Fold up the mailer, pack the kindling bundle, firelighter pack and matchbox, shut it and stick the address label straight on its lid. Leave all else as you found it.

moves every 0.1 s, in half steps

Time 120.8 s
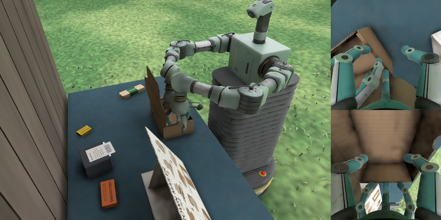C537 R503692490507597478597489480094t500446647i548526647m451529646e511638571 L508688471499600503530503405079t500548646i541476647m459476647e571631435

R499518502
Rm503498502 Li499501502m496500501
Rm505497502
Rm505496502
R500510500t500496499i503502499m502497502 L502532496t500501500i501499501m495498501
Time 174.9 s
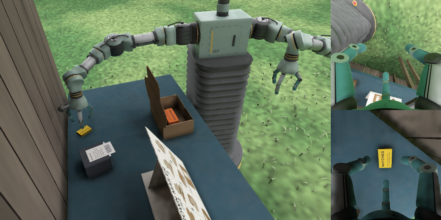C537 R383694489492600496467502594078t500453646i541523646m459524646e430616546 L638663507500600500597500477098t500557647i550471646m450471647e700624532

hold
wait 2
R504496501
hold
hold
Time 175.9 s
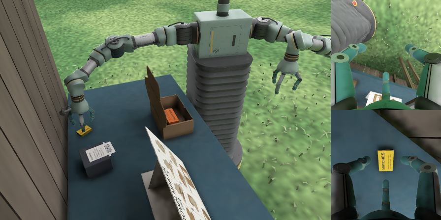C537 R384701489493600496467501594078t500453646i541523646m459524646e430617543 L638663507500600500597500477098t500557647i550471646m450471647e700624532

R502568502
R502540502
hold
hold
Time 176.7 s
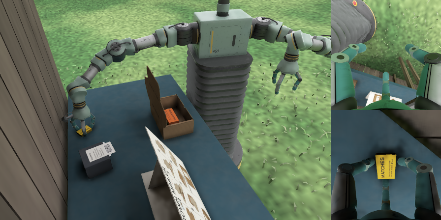C537 R384709489493600496468501595059t500464647i533519646m467519646e432621539 L638663507500600500597500477098t500557647i550471646m450471647e700624532

R502496502t500504499i494497499m506497499
Rt500509498i488493497m512493497
Rt500515496i482490494m518490494
Ri485491495m515491495
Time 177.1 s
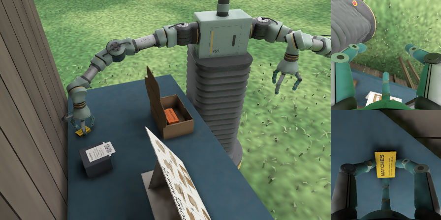C537 R383709489492600496467502595045t500468645i526517645m476514644e432621539 L638663507500600500597500477098t500557647i550471646m450471647e700624532

Rt500513496i485490494m513493496
Ri487488495m507496498
R502492502t500513496i488487495
R502468502i489486495m505498499
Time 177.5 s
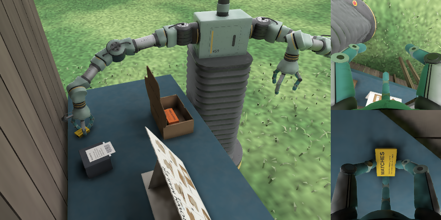C537 R383708489492600496467502595041t500469645i525518645m479512644e432621539 L638663507500600500597500477098t500557647i550471646m450471647e700624532

R502440502
R503410503i489485494
R503392503
R503378503i489484494
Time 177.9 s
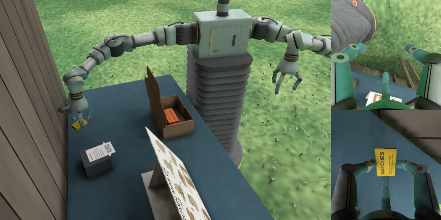C537 R383692489492600495467502595041t500469646i525517645m479512644e430616545 L638663507500600500597500477098t500557647i550471646m450471647e700624532

R503372503
R501370504i489483494
R502370502
R501372504t500512496i490484494m503498499
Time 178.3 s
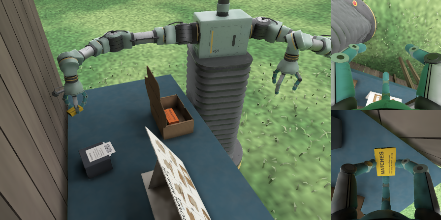C537 R383669489492600495467502595041t500468646i526516646m480512644e429613550 L638663507500600500597500477098t500557647i550471646m450471647e700624532

R503372503
R503370505
R503376503
R503414503i489484493m501498499
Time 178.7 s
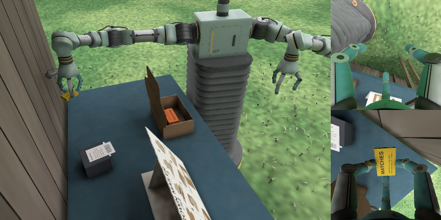C537 R383647489492600495467502595042t500468646i527515646m480512644e430607547 L638663507500600500597500477098t500557647i550471646m450471647e700624532

R503458503
hold
R501496504500500500500
Ri489484494m501499500
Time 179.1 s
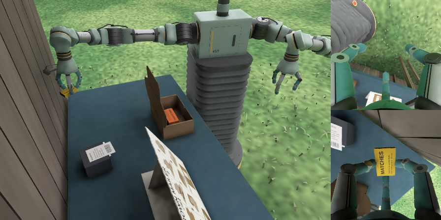C537 R383645489493600496468502595042t500468646i526515645m479512644e430605545 L638663507500600500597500477098t500557647i550471646m450471647e700624532

R503496503
B500501496
B501504489
B501507481
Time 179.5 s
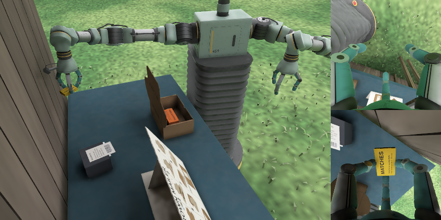C537 R383645492493600496469502595042t500468646i526515646m479512644e430605547 L637663506500600500597500475098t500557647i550471646m450471647e700624530

B501510474
Rt501513496i489485494m500499500 B502513467
B503516459
B503518452
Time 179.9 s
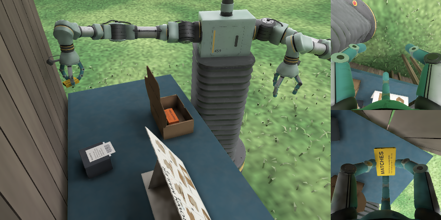C537 R379645514492600496480502598042t500468646i526515646m479512645e433605561 L634663498500600500593500464098t500557647i550471646m450471647e700625518

B503520446
B504522441
B504524436
B505526431
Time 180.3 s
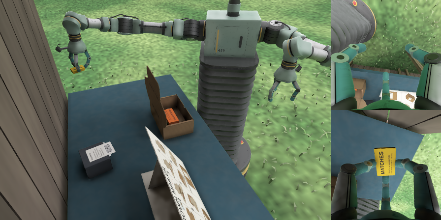C537 R379645549492600498498502600042t500468646i526515646m479512645e440605584 L627663487500600500585500448098t500557647i550471646m450471647e695624495

B505527426
B506528423
B506530420
B506531418
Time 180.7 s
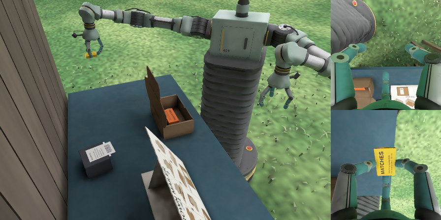C537 R388645593491600500522502598042t500468646i526515646m479512645e455605613 L614663475500600500570500429098t500557647i550471646m450471647e683624467

B506531417
B506531417
B506531416
B506530417
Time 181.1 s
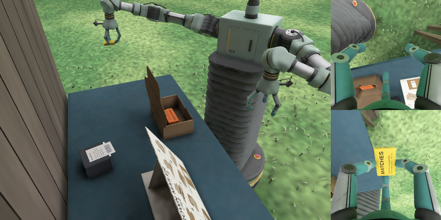C537 R409645637492600502546502589042t500468646i526515646m479512645e479605639 L598663466500600500550500414098t500557647i550471646m450471647e663624441

B506530419
B506529421
B506528424
Rt501513496m499500501 B505527428
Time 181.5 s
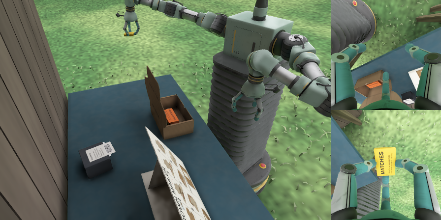C537 R438645672492600504565502576042t500468646i526515646m479512645e506605658 L582663461500600500529500404098t500557647i550471646m450471647e638624422

B504525433
B504523437
Ri488487494m509495495 B504521443
B503519449
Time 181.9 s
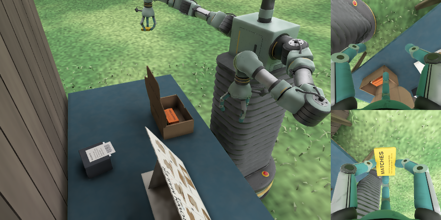C537 R466645694493600505578502563041t500468646i526515646m479511644e532605668 L568663460500600500511500401098t500557647i550471646m450471647e615624411

Rt501513496i489485494m504499498 B503517455
Rt501514496i488485494m501500500 B503514462
B502512469
B501509477
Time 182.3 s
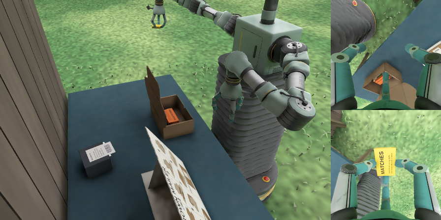C537 R484645704494600506584502554042t500468646i527515646m479512644e548605671 L560663461500600500500500400098t500557647i550471646m450471647e600624406

B501506484
B500503492
hold
hold
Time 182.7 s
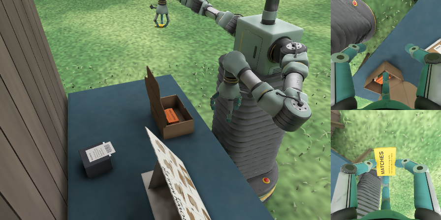C537 R487645706494600506585502552042t500468646i527516646m479512644e552605672 L559663461500600500498500400098t500557647i550471646m450471647e597624405

hold
hold
hold
R504500497 L503502499
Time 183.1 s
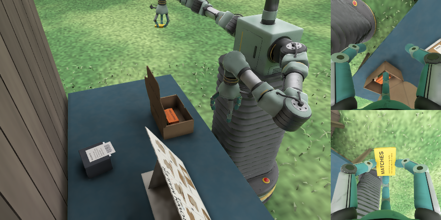C537 R487645706494600506585502552042t500468646i527516646m479512644e552605672 L559663461500600500498500400098t500557647i550471646m450471647e597624405

R505512498e496514498 L503514499e497516501
R504528500e496532498 L503530499e497532501
R504546500e498544499 L503548499e499548502
R503548499e498546499 L503548499e500548500
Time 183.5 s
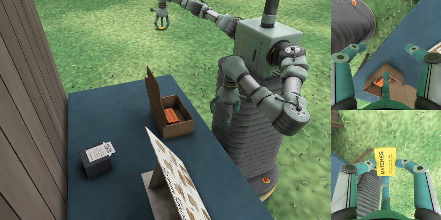C537 R487650706494600506585502552042t500468646i527516646m479512644e552609672 L559668461500600500498500400098t500557647i550471646m450471647e597629405

R504546497e498544499 L503548499e500546500
R504540497e496544498 L503544499e497546501
R504538497e496540498 L503540499e496544500
R504538497m501498499e495540497 L503538499e497544501
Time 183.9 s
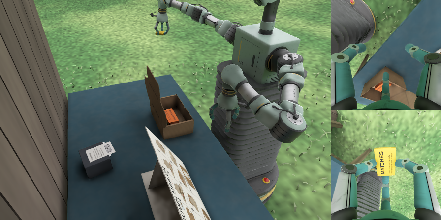C537 R487660706494600506585502552042t500468646i527516646m479512644e553618672 L559678461500600500498500400098t500557647i550471646m450471647e597638405

R503538499e495542497 L503540499e497542501
R503536499e495538497 L503538499e497540501
R505534498e496536498 L503538499e497538501
R505538498e496540498 L503540499e497542501
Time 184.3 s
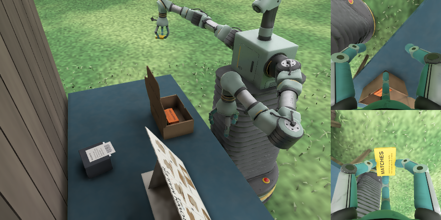C537 R487667706494600506585502552042t500468646i527515646m479511644e552625672 L559685461500600500498500400098t500557647i550471646m450471647e597645405

R504538497e495544497 L504540497e497544501
R503530499e492540494 L503532499e496540500
R503516499e492526494 L503518499e496526500
hold
